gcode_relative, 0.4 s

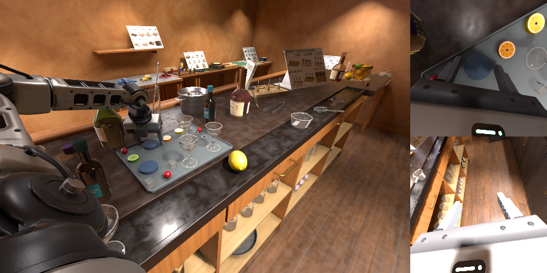R 530 -232 247, 84 12 -53, 14 -99 0, 76. L 338 634 25, 22 25 -94, 76 -65 0, 72. Base. Head 48 30. Camera 101 67 381, 58 64 -50, 74 -67 0

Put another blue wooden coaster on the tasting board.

T2 G91 G1 X-0.1 Y-0.5 Z0.0 A0.0 B0.0 C0.0 S54.0
